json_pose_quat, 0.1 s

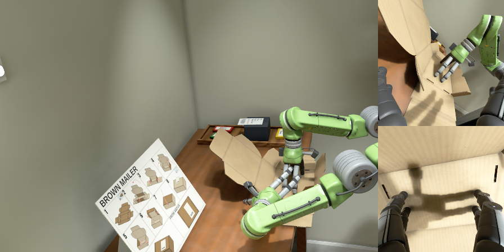R 548 -12 790, 1 0 -100, 9 100 0, 126, tips 18 -74 147, 18 73 147, -18 74 146, -18 -74 146. L 600 175 866, 0 -99 -15, -77 -9 64, 126, tips 19 101 127, 18 -102 129, -18 -101 129, -18 103 129. Base. Camera 374 1415 1638, 34 -86 -38, -94 -32 -12
{"right": {"position": [0.548, -0.012, 0.790], "rotation": [0.003, 0.043, 0.999, 0.001], "gripper": 0.126, "thumb": [0.018, -0.074, 0.147], "index": [0.018, 0.073, 0.147], "middle": [-0.018, 0.074, 0.146], "ring": [-0.018, -0.074, 0.146]}, "left": {"position": [0.600, 0.175, 0.866], "rotation": [0.593, 0.685, -0.322, 0.275], "gripper": 0.126, "thumb": [0.019, 0.101, 0.127], "index": [0.018, -0.102, 0.129], "middle": [-0.018, -0.101, 0.129], "ring": [-0.018, 0.103, 0.129]}, "base": [0.000, 0.000, 0.000]}

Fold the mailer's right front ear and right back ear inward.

{"right": {"position": [0.548, -0.009, 0.780], "rotation": [0.002, 0.065, 0.998, 0.000]}, "left": {"position": [0.599, 0.175, 0.866], "middle": [-0.018, -0.103, 0.129], "ring": [-0.018, 0.102, 0.129]}}
